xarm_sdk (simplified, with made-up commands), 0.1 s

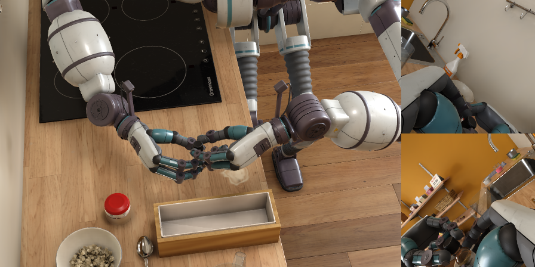R 660 -357 156, 17 96 -22, 98 -18 1, 26, tips 22 33 153, 30 79 154, 6 80 155. L 662 -345 197, -44 -83 -35, -88 47 0, 8, tips 22 -39 154, 23 -79 155, 8 -54 93. Camera 1590 -457 1418, -62 7 -78, 14 99 -2
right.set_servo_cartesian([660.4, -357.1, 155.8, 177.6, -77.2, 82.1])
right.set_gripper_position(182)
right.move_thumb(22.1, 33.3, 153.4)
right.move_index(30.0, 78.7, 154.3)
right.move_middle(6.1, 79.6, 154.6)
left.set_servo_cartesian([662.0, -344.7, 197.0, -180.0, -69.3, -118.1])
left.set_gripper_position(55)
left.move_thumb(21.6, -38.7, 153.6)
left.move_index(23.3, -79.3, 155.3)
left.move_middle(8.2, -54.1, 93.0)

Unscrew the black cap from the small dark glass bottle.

right.set_servo_cartesian([660.3, -356.9, 156.0, 177.7, -77.2, 82.1])
right.set_gripper_position(75)
right.move_thumb(24.6, 57.4, 146.3)
right.move_index(29.9, 63.5, 149.6)
right.move_middle(5.8, 70.8, 151.7)
left.set_servo_cartesian([662.2, -344.6, 197.0, -179.9, -69.3, -118.2])
left.set_gripper_position(0)
left.move_thumb(22.5, -49.7, 149.6)
left.move_index(26.3, -62.3, 150.3)
left.move_middle(8.2, -53.1, 89.0)
